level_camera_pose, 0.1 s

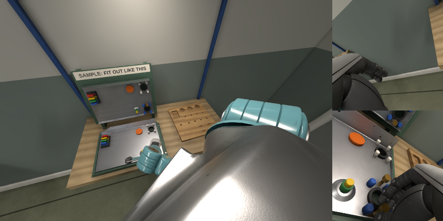R -59 577 245, -3 100 -1, 17 1 99, 13, tips 15 33 124, 24 60 126, 6 61 126. L -447 379 -98, 0 100 0, 76 0 -65, 96, tips 15 12 123, 21 -106 124, 4 -106 125. Base. Head -50 46. Camera 634, 0 72 69, 100 0 0
R485644311497600499517501599013t500500500i500500500m500500500 L388595225500600500576500435096t500500500i500500500m500500500 B500500500 E500500

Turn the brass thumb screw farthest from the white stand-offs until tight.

R485644312497600499472500596024t500496500i500507499m501506499
